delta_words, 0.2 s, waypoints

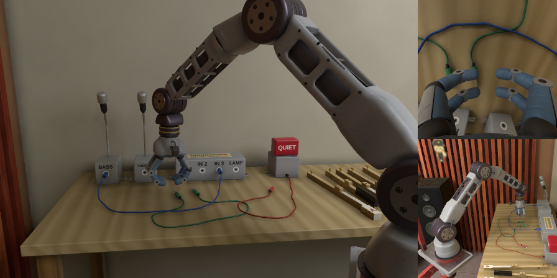R -121 344 922, -4 100 0, -94 -3 -35, 25, tips 18 -20 130, 18 21 130, -18 21 130, -18 -21 130. Base. Camera 396, 0 22 98, 100 0 0

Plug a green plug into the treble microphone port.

R right 29 down 10 near 9 tipaway 1 ccw 2 tipright 4 close 1t500499501i500501500m500500500r500499500 B500500500
